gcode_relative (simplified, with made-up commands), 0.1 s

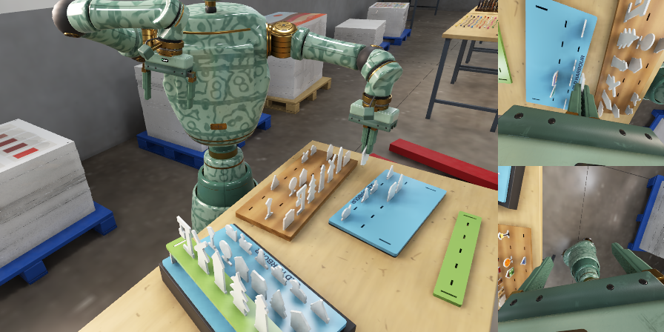R 438 -105 312, 2 -16 -99, -28 -95 15, 110. L 508 423 176, -1 -2 -100, -69 -73 2, 3. Base. Camera 1323 88 627, -86 1 -52, 3 100 -3

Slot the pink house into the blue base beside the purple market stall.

T2 G91 G1 X12.3 Y11.7 Z-15.2 A-0.1 B0.1 C-0.3 S0.1
